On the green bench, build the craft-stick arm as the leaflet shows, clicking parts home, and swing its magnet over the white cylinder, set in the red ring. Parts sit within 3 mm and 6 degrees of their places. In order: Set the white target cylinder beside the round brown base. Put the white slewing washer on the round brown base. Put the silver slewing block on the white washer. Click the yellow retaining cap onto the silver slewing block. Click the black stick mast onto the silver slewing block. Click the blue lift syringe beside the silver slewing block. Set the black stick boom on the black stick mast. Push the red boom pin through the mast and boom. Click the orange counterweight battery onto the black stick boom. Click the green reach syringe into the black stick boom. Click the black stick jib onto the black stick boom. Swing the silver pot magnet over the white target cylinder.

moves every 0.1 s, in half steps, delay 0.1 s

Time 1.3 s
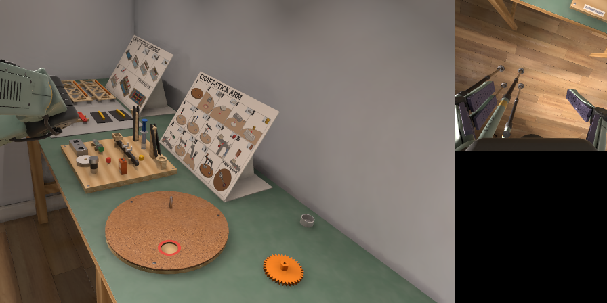C526 R428588329500600500579500439120e420564411

hold
B504499500
B515497500
B530494500
B544492500
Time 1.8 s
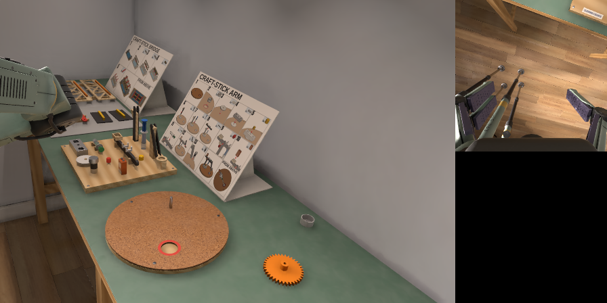C526 R431587331500600500579500439120e422564412

B553490499
B558489499
B559489499
B554490500
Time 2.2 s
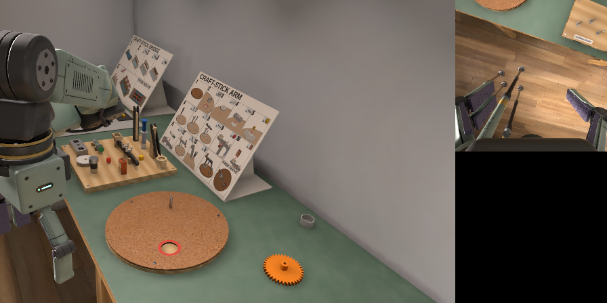C526 R449587347500600500579500439120e438564426

B546491500
B535493500
B521496500
hold
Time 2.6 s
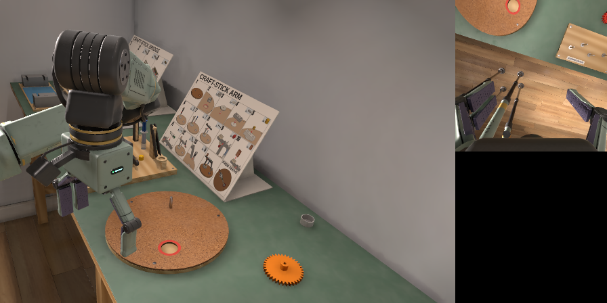C526 R463588359500600500579500439120e454564440

hold
hold
hold
hold
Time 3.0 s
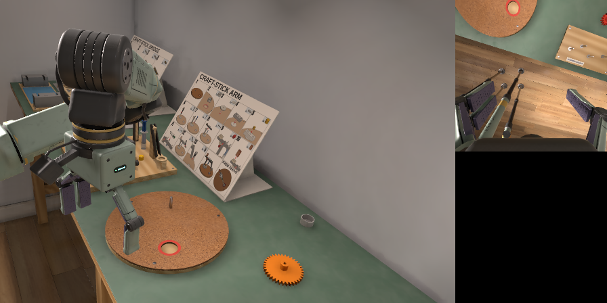C526 R463587359500600500579500439120e455564441

hold
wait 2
R502502496499502498500
R507504493496504498500e498500504
R511504488492508496500e495498503
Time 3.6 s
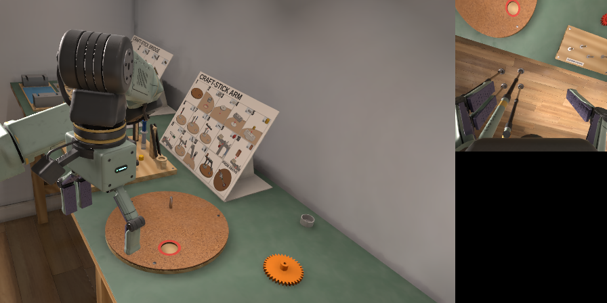C526 R463588359501600500579499439120e455564441

R514506486490512492500e493500507
R518508481489514491500e491498508
R523506477488516489500e491498511
R527506472486520486500e488500515
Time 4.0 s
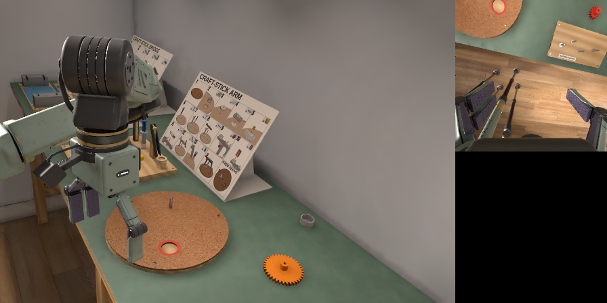C526 R466589356505600493574492433120e454563443

R532506469482524481500e487502516
R538504467482528476500e486502514
R543500467482532473500e483502518
R546498467485534469500e482500519
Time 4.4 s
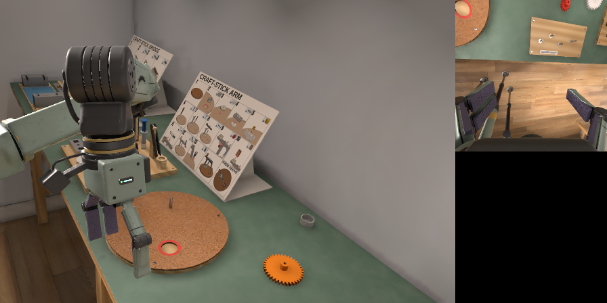C526 R473590349516597480559475423120e451563445

R549494465485538462500e478500522
R551488464484542458500e477502520
R553482465488544453500e477502523
R552476466491546446500e475502524
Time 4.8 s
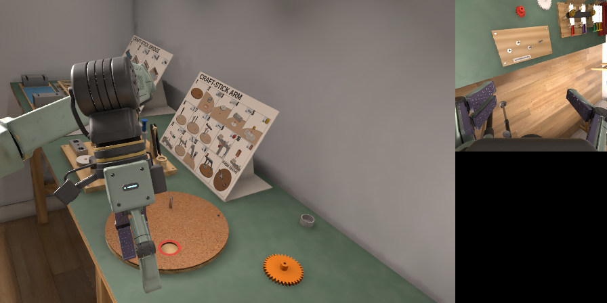C526 R483589342531587463526455415120e447563449

R548470468492548441500e472504523
R543464471496550436500e467502527
R538456470501550430500e471500524
R528452474505550425500e469500523
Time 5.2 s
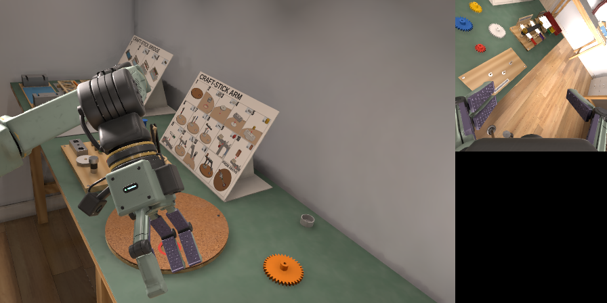C526 R494583335548568445475451417120e442563454

R519448475508552418500e464502526
R506448477511550411500e462500525
R493446478513550407500e463502524
R481444482515548403500e465506523
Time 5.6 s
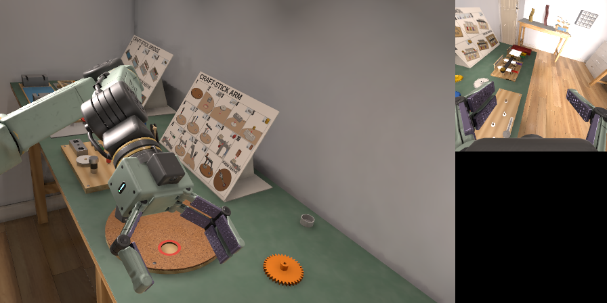C526 R498572329557540428426486434120e435562458

R471438488513546397500e464510522
R462434494513542393500e467514522
R456430503511538387500
R450432512510534381500
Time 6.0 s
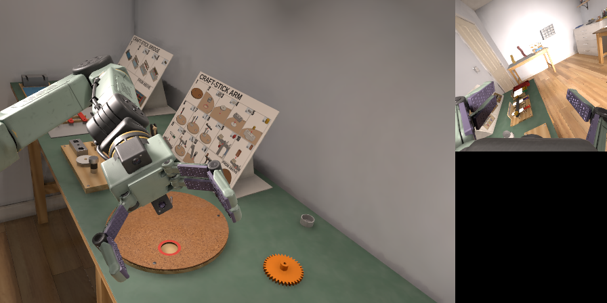C526 R492559326548509413423553464120e428563463

R441442520507532377500
R430460525509530376500e479536519
R422486528512530377500e478522514
R418512525516530379500e482512509
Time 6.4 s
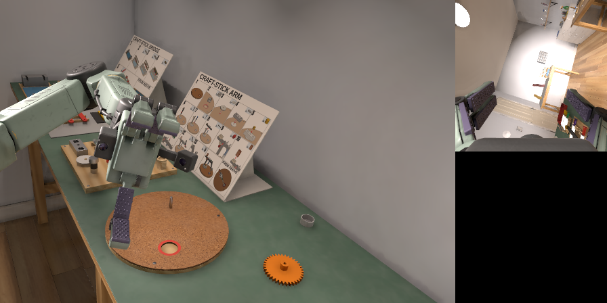C526 R479548330520484403490598482120e422568467

R425540521522532385500e490506507
R437564520528532395500e496496501
R452582525535532405500e498486497
R467592534538532412500e498482497
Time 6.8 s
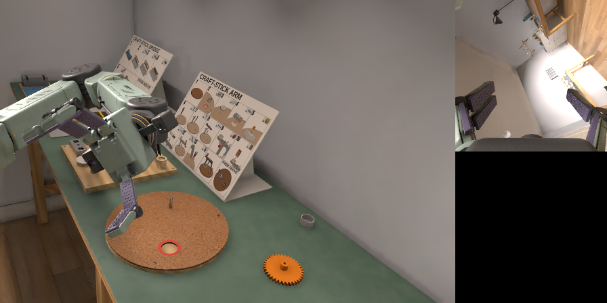C526 R464555335488496401565575489120e419570468

R483598543541534420500e501482497
R498600554543534428500e501478494
R508602567547534430500e498480497
R519594576547532437500e498478494
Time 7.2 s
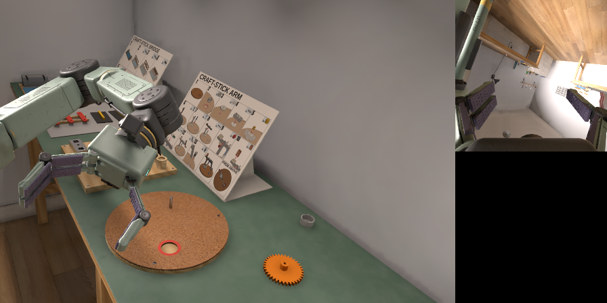C526 R459575344474536410594529484120e418567468

R529584584548530446500e498476494
R537574591550528452500e501482494
R539562594549526458500e501484494
R541552595548524463500e500478493
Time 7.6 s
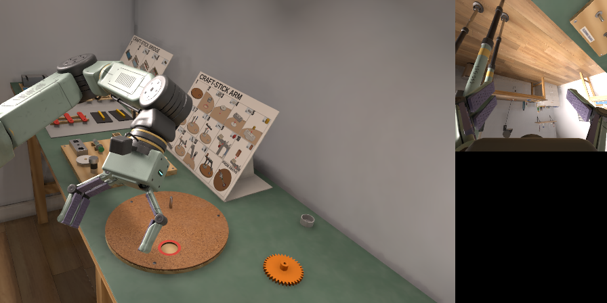C526 R464594362478572434594497466120e417564468

R539538592546520472500e501480494
R539528592544518476500e501484494
R538518585540516481500e502488496
R533512579537514483500e501486494
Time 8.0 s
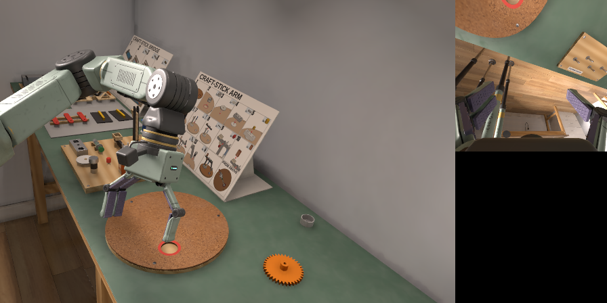C526 R472603382489593464585490449120e416562467

R527506569533510485500e499486496
R524500561528508488500e499488496
R521498553525506491500e501492497
R516496542520504494500e501492497
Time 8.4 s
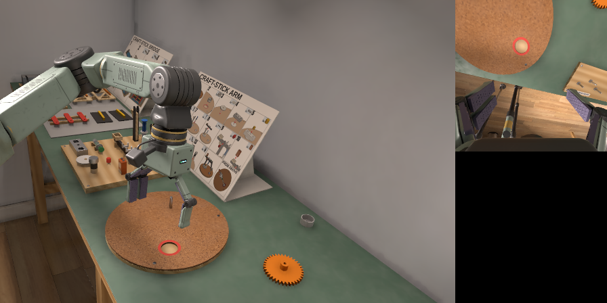C526 R478605397496599487579495439120e416560467

R511496531517504496500e502494499
R507496522512502497500
R505498511
R502500503502500499500
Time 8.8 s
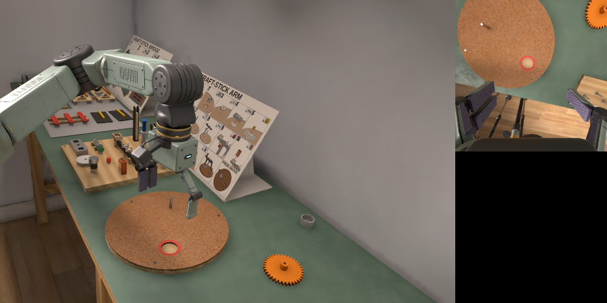C526 R481604405500600499577500437120e416559466

hold
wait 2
R500500500
R504502502
R519510511502502499500
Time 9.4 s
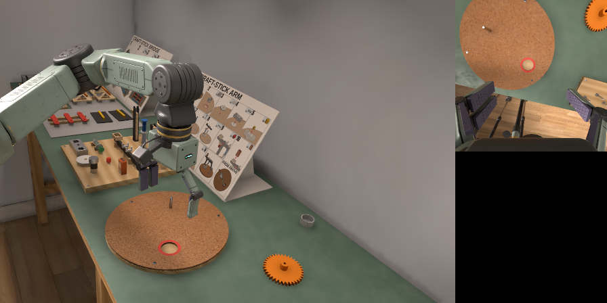C526 R481604405500600500577500436120e416559466

R538520521503504498460
R561530534504506495460
R580534545504508495460
R589530551506510494460
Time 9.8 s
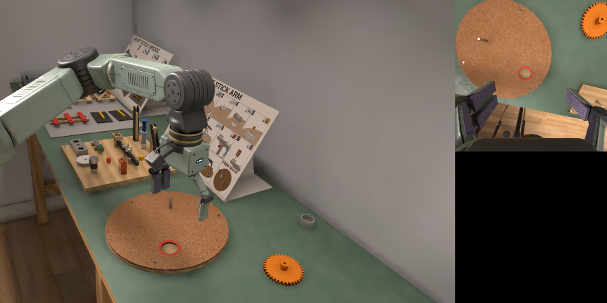C526 R489608410502600502576500434115e419561466

R593526553507510493460
R593522553506510491460
R595518552506510491463
R596516554506510491500
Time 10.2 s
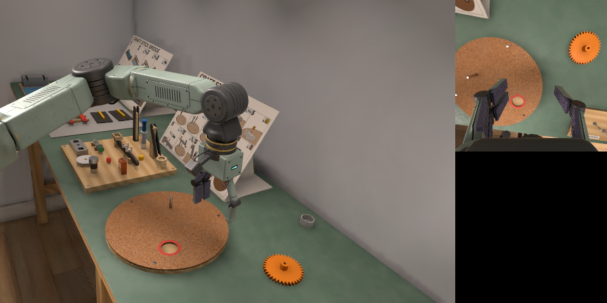C526 R508614421505600505570499429080e428565463

R596514554506510491500
R596516554506508491500
R595516552507508493500
R596518554507510493500
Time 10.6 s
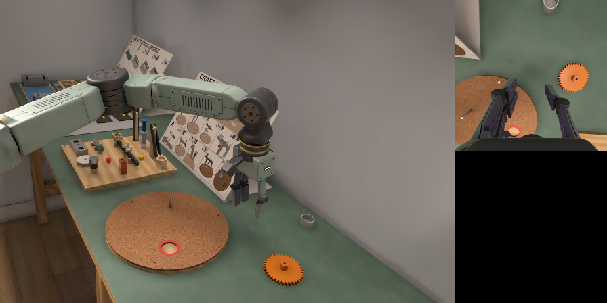C526 R528617432511599508565499424053e438568458

R593518553506510491500
R593522553508510490500
R595528552508510490500
R593534549506510491500
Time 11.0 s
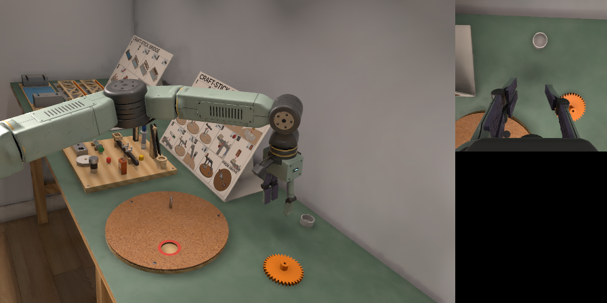C526 R548621443515598511560499420053e450572449

R586536546506508491500
R566532538507506493500
R547526527506504494500
R523514513
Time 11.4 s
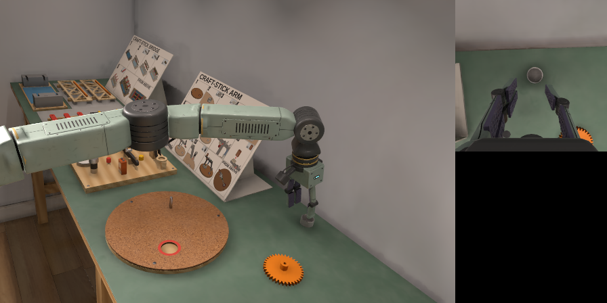C526 R565629453520597513554500416053e464577434

hold
hold
R503500501
R509510496
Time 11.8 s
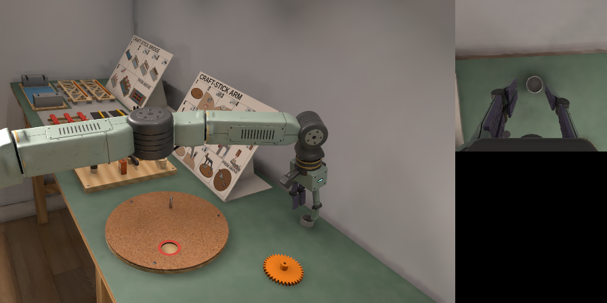C526 R568631454522597514554500416053e466579430

R514522493
R510528493
R506524498
R503514501
